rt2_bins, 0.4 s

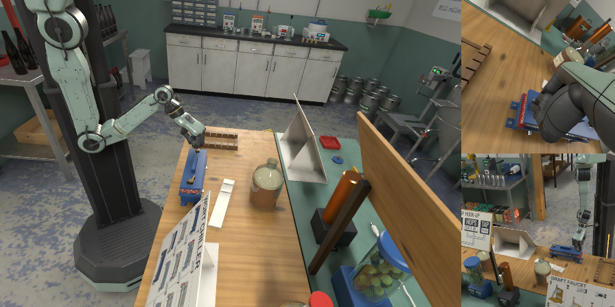R 225 366 120, 0 0 -100, 73 68 0, 0, tips 27 52 97, 23 57 149, 8 52 89, -13 48 80. Base. Camera 1025 3 757, -65 46 -61, 52 85 9

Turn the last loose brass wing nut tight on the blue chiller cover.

0 146 142 127 128 128 128 255 128 128 128 128 127 128 128 128 128 128 128 128 128 128 128
